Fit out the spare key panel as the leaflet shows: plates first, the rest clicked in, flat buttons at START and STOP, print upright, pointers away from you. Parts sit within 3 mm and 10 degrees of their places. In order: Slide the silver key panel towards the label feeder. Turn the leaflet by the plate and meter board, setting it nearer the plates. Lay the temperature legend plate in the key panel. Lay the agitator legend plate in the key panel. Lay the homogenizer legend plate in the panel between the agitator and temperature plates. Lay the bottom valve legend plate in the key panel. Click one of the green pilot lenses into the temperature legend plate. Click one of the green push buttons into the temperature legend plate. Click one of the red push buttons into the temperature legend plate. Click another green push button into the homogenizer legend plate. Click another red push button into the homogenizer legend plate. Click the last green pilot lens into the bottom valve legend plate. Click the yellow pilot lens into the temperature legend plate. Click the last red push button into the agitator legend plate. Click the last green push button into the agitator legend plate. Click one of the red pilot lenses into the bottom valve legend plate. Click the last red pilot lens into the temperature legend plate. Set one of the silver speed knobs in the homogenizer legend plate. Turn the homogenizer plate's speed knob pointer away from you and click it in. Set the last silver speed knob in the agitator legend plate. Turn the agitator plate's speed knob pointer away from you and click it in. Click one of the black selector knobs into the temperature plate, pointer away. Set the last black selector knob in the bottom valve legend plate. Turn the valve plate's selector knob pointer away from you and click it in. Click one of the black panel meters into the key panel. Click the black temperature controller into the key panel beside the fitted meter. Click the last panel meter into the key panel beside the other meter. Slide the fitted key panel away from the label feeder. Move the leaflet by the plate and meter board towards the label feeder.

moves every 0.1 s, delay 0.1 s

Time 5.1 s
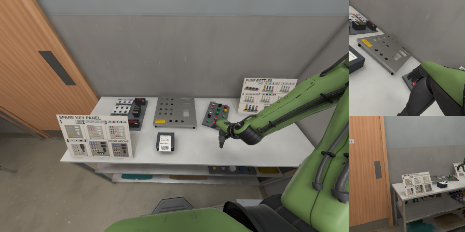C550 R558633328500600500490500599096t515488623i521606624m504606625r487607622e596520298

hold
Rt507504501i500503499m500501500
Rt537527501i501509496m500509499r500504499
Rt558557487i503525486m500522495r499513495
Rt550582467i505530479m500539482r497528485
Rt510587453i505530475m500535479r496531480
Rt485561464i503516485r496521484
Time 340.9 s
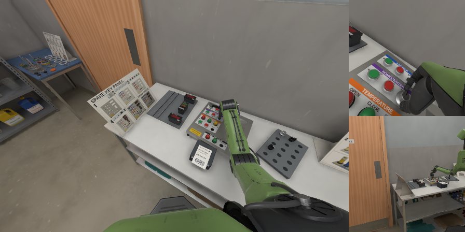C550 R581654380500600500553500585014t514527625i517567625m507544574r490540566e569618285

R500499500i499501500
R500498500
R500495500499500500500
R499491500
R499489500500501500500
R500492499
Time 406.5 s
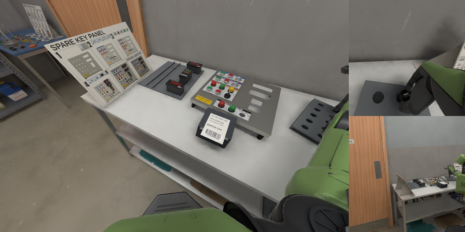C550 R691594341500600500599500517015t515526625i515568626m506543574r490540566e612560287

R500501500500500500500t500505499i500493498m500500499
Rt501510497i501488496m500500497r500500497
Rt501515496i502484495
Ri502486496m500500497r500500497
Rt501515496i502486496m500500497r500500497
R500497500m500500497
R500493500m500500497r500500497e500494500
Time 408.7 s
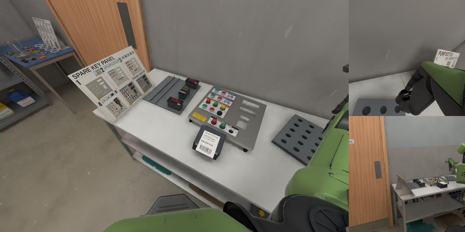C550 R691592341501600500599500517013t515527624i515565625m506545564r490542556e613561287

R500477501e500478500
R500477501e500478500
R499477500e500477500
R499477500e500478500
R500477500e500478500
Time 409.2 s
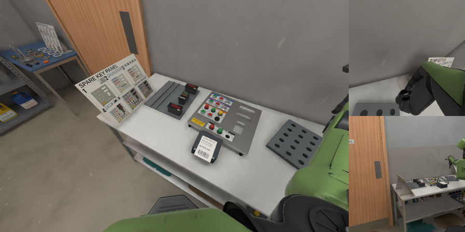C550 R690592341500600500599500517013t515527624i515565625m506545564r490542556e612560287

R500477500e500478500
R500477500e500478500
R500479500e500478500
R500483500e499479501
R500489500e500486501
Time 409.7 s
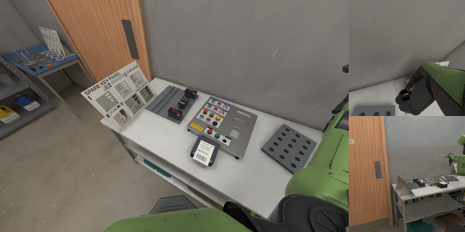C550 R691593341500600500599500517013t515527624i515565625m506545564r490542556e612560287

R499495500e500493500
hold
hold
R500499500
hold
hold
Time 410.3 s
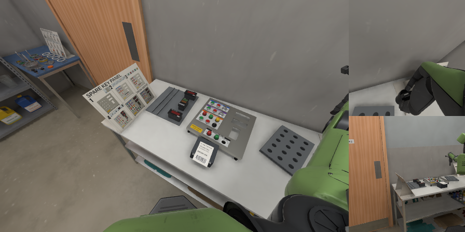C550 R691594341500600500599500517013t515527624i515565625m506545564r490542556e612560287

R494500502498500500500
R484503506495500499500
R472508513493500498500
R462513519493498497500
R455517521493497496500
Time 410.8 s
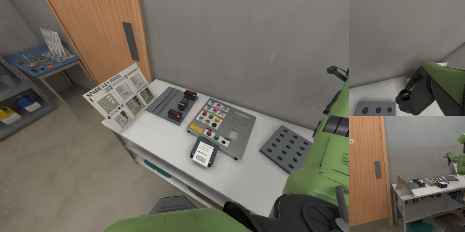C550 R683596344503600493599499517013t515527624i515565625m506545564r490542556e611565288

R451520517493496496500
R449520510494496495500
R450518503495495494500
R450516497496494493500
R449516494497493493500
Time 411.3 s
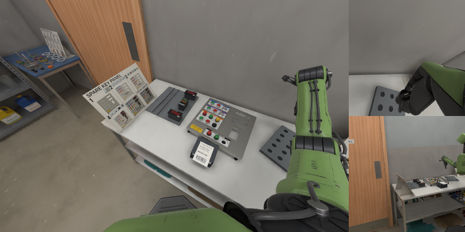C550 R655607349516597482596489527013t515527624i515565625m506545564r490542556e606587283

R448516493499491495500
R448517493499490497500
R448518493500489499500
R449519493501489501500
R449519492501489502500
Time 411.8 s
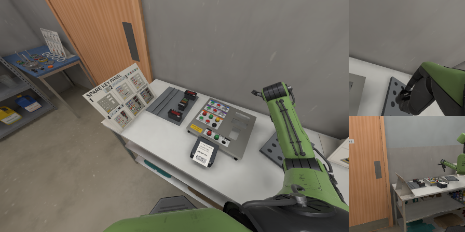C550 R630616346525596485589484542013t515527624i515565625m506545564r490542556e604599274

R449519491501489504500
R449519490501489505500
R449518489501489506500t500515496m500500499r500501499
R450517487501490507500
R450517484502490507500
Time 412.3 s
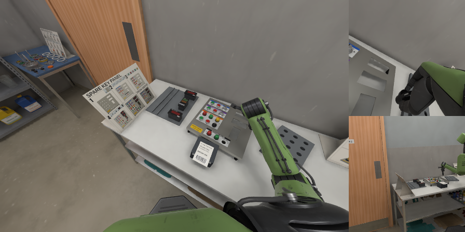C550 R604626340520598492580488559013t514527624i515565625m506545563r490543556e598610266

R450516483502490508500
R452515482502491509500
R456513483502492509500
R462512484502493508500
R470512487502494507500
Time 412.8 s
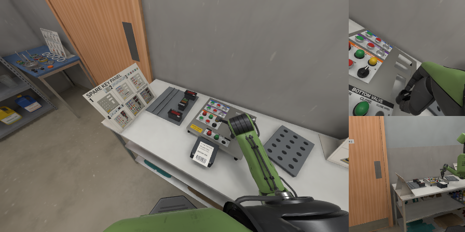C550 R579633331507600498570496571013t514527624i515565625m506545563r490543555e588621257

R478513491501495505500
R487510495500496503500
R494505498500498502500
hold
hold
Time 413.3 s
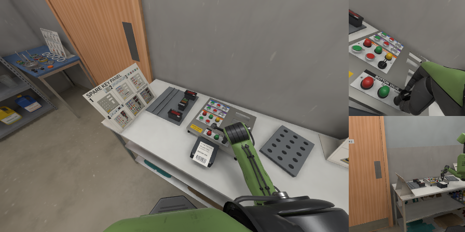C550 R571638327500600500566500575013t514527624i515565625m506545563r490543555e583626250

hold
R500501500
R501502500
R501504500
R501505500500499500500
R500505500500498500500
R500505500
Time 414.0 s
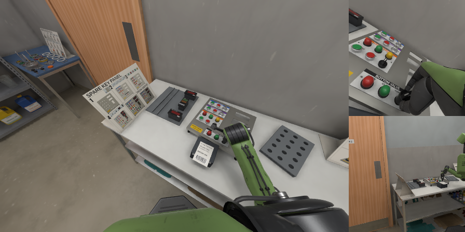C550 R572640328500600500565500576013t514527624i515565625m506545563r490543555e583626249

R500506500500499500500t502515496
R500506500500499500500
R500506500
R500505500
R499505500500499501500
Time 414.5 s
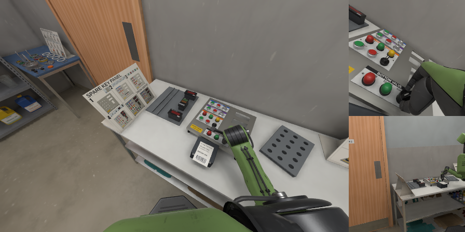C550 R572643328500600500564500577013t514527624i515565625m506545563r490543555e583626247

R499506500
R500506500
R500504500
hold
hold
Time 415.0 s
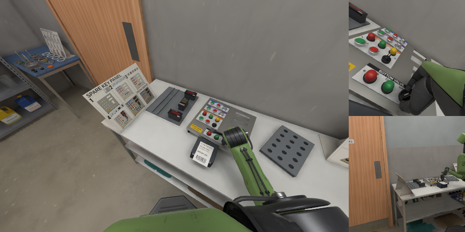C550 R572645328500600500563500578013t514527624i515565625m506545563r490543555e583626245

R500500500t501509498i501492498
Rt500502499i500498499m500500501r500500501
Rt500495500i500504500m500500502r500499502
Rt498496500i503504500m500500503r500499503
Rt492499500i508502500m500500503
Rt486504500i513497500r500500502
Rt485508500i514492500m500500502
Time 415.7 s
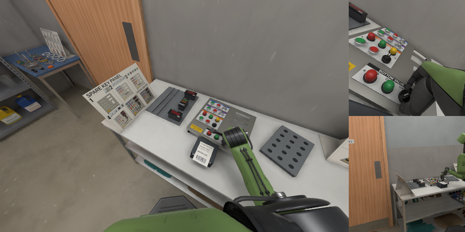C550 R572646328500600500563500578019t509523624i520569625m506545566r490542558e583626245

Rt490509500i509492500r500500501
Rt499509500i502492499m500500502r500500501
Rt505509500i496491499
Rt508509499i494491498r500500501
Rt508505500i495494499
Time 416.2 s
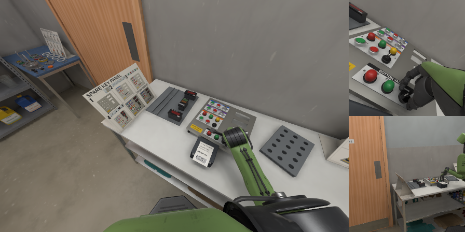C550 R572646328500600500563500578003t498534625i530559625m506545568r490542560e583626245

Rt508504500
Rt508504500i495495498
Rt509504499i494495497m500500501r500499501
Rt510504498i493495497
Rt511505498i493494497
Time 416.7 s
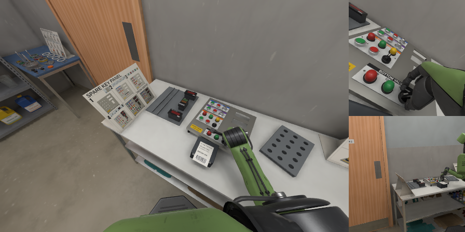C550 R572646328500600500563500578008t503531625i525563626m506545569r490542561e583626245

Rt510506498i493494498
Rt509507498i494493498
Rt508508498
Rt503499500i498501500
Rt501496500i500504500
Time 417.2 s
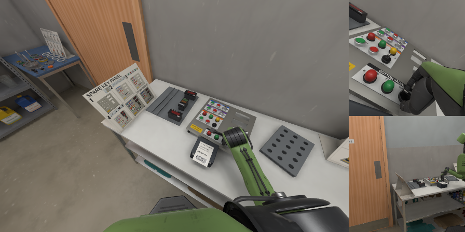C550 R572646328500600500563500578013t513527625i515566626m506545569r490541561e583626245

Rt499496500
Rt494498500i505502500
Rt488502500i511498500
Rt485506500i515494500
Rt487508499i512492499
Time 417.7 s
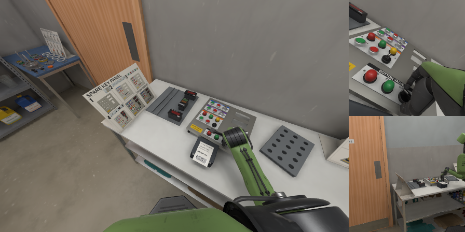C550 R572646328500600500563500578018t508524625i521569626m506545569r490541561e583626245

Rt495509499i505492499
Rt503509500i498491499
Rt508510500i494491498
Rt509505500
hold
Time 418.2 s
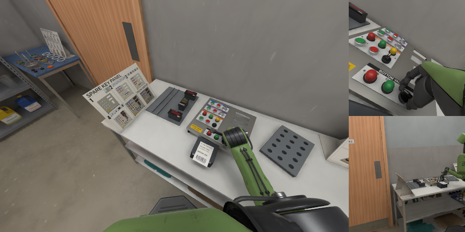C550 R572646328500600500563500578002t499534624i530559625m506545569r490541561e583626245

Rt508504500i495495498
Rt508504499i494495498
Rt510504499i493496498
Rt511505498i493495497
Rt511506498i493494497
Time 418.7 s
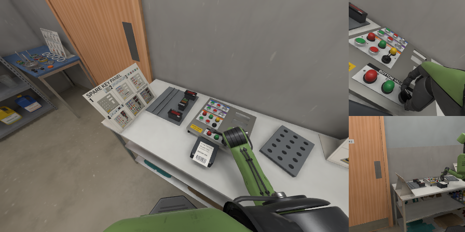C550 R572646328500600500563500578010t504530625i524563626m506545569r490541561e583626245

Rt510507498i494493498
Rt508508498i496492498
Rt503500500i497500500
Rt501497500i499502500
Rt500495500i500504500
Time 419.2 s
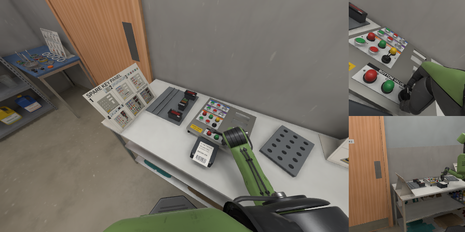C550 R572646328500600500563500578015t513526625i515567626m506545569r490541561e583626245

Rt497497500i503503500
Rt491500500i509500500
Rt486505500i514495500
Rt486508499i514492499
Rt492509499i508492499
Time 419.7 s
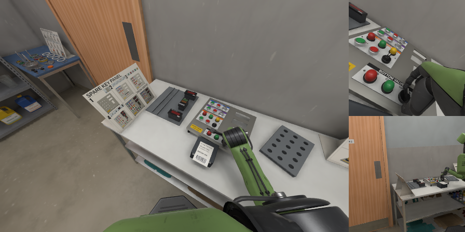C550 R572646328500600500563500578017t505524625i524568626m506545569r490541561e583626245

Rt500509500i500492499
Rt506509500i495491499
Rt507509500i494491498
Rt507505500i495494498
Rt507504500
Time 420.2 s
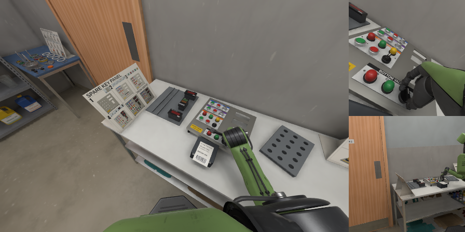C550 R572646328500600500563500578003t499534624i530559625m506545569r490541561e583626245

Rt507504500
R500500500t507505499i496494498
Rt507505499i496494498
Rt507505499i496495498
Rt507506499i496494498
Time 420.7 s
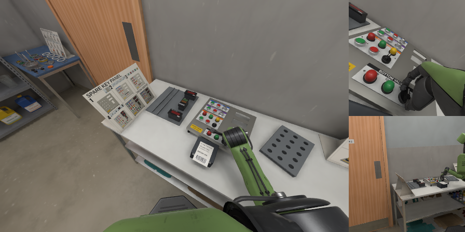C550 R572646328500600500563500578007t502531625i527561626m506545569r490541561e583626245

hold
Rt506506499i497494498
Rt503506499i499495498
Rt499500500i501500499
Rt497497500i503503500
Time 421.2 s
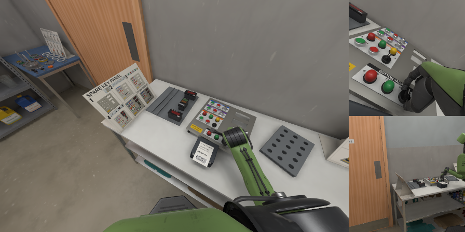C550 R572646328500600500563500578009t504530624i524563626m506545569r490541561e583626245

Rt498496500i501504500
Rt503495500i497504500
Rt508495500i492504500
Rt511496500i490503500
Rt499500500i501500500
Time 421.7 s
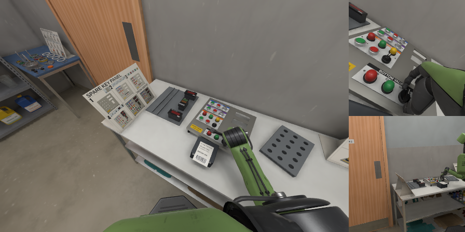C550 R572646328500600500563500578017t506524625i523568625m506545569r490541561e583626245

Rt501500500i499501500m500499502r500500502
Rt505500500i497501500m500499505r500499505
hold
Rt505498500i497503500
Ri499502500
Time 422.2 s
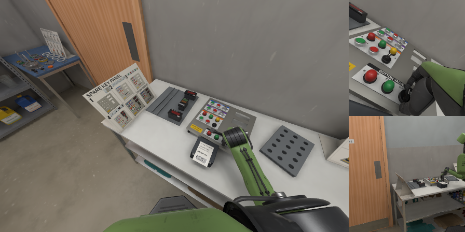C550 R572646328500600500563500578019t514523625i516570626m506543574r490540566e583626245

R500499500500499500500
hold
R500494500500501500500
R500486500500503500500
R500482500500504500500
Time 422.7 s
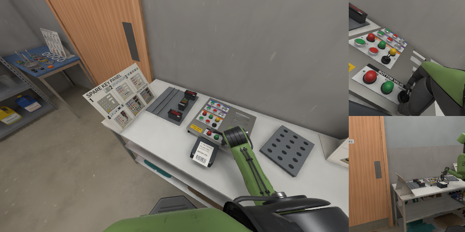C550 R572643328500600500564500577021t515522625i515572626m506544574r490540566e583626247

R500485500500503500500
R500491500500502500500
hold
hold
hold
R504500503500503500500t500506500i500494500
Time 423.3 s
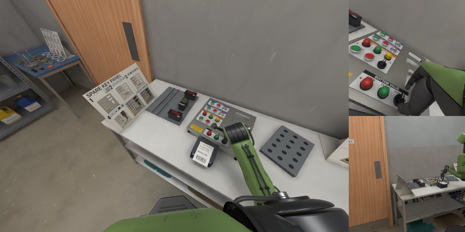C550 R572639328500600500567500574022t515522625i515572626m506544574r490540566e583626250

R508500506500505500500
R507500505500504500500t500506500i500494500
Rt500505500i500494500
Rt500504499i500496499r500500499
R500500500t500509498i501491498m500500498r500500498
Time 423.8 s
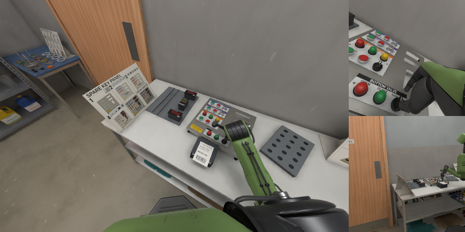C550 R574639329500600500570500571010t515529625i516564626m506544574r490540566e584625252

R500502500t500501499i500497499m499500500r500500499
R500504500t500505499i500494499m500500499r500500499
R500506500500499500500t499496501i499504501m500500501r500500501
R500507499500498500500t500502500i500498500m501500500
R501509499t500497501i500504501m500500501
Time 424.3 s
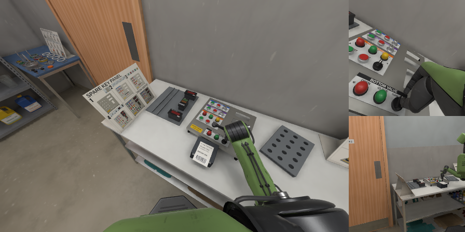C550 R574640329500600500570500571002t515534623i516558624m506544573r490540565e584625251

R502511499t500495502i500503501
R504513500499499500500t500493502
R505515501t500492503
Rt501490503
Rt502488504
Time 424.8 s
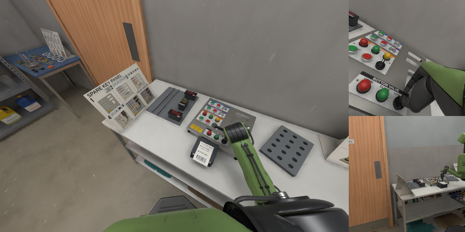C549 R574641330500600501568499573000t513537622i516562626m506544574r490540566e584625251

Rt503486504
R508514500t503485505
R507513499t504484505
R507506499499502499500t504483505
R507498500499504499500t505481504
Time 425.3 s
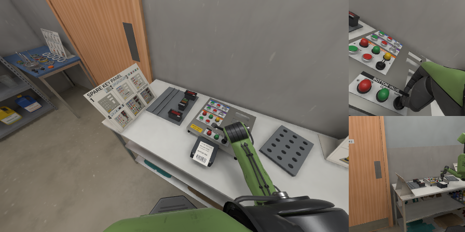C549 R573640331500600501568499573000t513538623i516562626m506544574r490540566e584626251

R506489500499504499500t504480503
R503481499500503499500t502483501i499502500
R502474501505499497500t498493498i499510499
R504474505509495495500t497492498i499518500
R506479508512491494500t498487498i500524500
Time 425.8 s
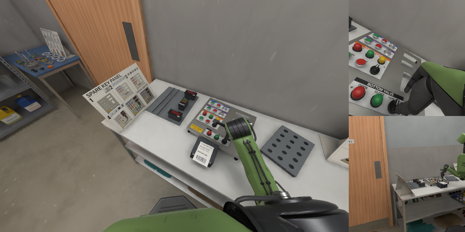C550 R575632330503600504570495571025t517516626i515568625m506544574r490540566e588623254

R507485509513489493500t499480499i500526500
R507489507513487493500t500477498i501525498
R507491506512486492500t500483498i501517498
R507494505510485492500i500509498
R507497505509484493500
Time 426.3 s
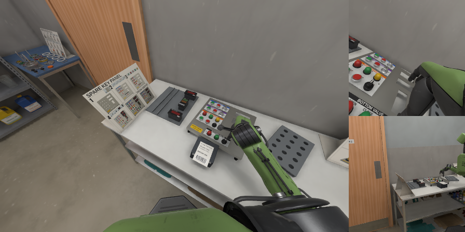C550 R579625335513595528551470581070t515489623i516605624m506544574r490540566e604611244

R507502506507482494500
R508504507504481495500
R509506509501481497500
R508506512499481498500
R508504516496481499500
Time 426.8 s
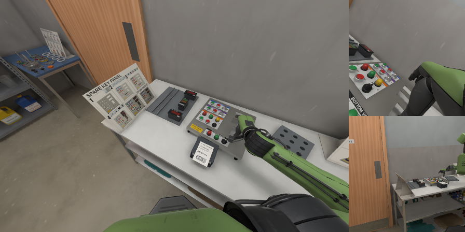C550 R583626339511591539522460589071t515488623i515604624m506544574r490540566e621585241

R508502519494481499500
R506499520493481499500
R505497521492482499500
R504494521491482499500
R503492520490482499500
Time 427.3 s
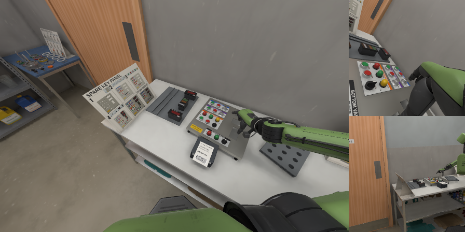C550 R587627348500595531490469595071t515488623i515604624m506544574r490540566e625548259

R503492518489483498500
R504492515488484498500
R506492513489486498500
R508492510490487497500
R510495507491489497500
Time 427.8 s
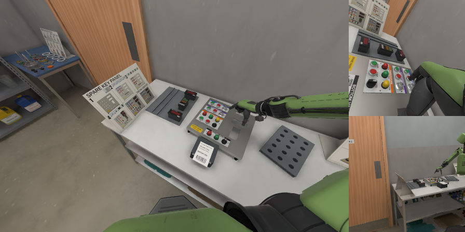C550 R589623356497599511461489591071t515488623i515604624m506544574r490540566e615528278

R510497505492492497500
R507498502496495498500
hold
R500500499500500500500
hold
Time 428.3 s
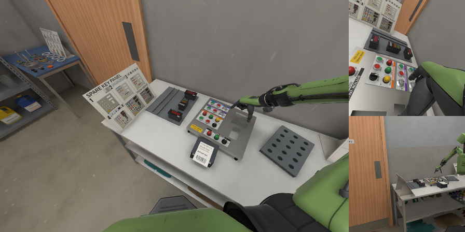C550 R593621358500600500449500586071t515488623i515604624m506544574r490540566e609524284

hold
hold
hold
Ri502502500m499500508
Ri505502500m499507528
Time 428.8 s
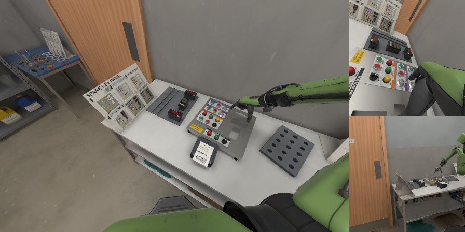C550 R593621358500600500449500586071t515488623i515604624m506544575r490540566e609524285

Ri507501500m499533545
Ri506500500m501557540
Ri502500500m501549521
Ri502500500m501532504
Rm500514500
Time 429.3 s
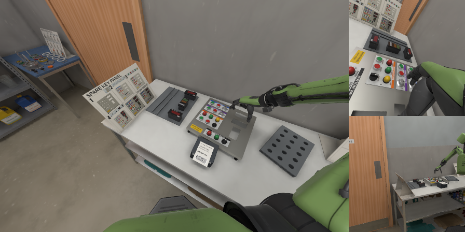C550 R593621358500600500449500586096t515488623i522606624m506597625r490540566e609524285

Ri501500500m500507500
hold
B500500504
B500500513
B500500528
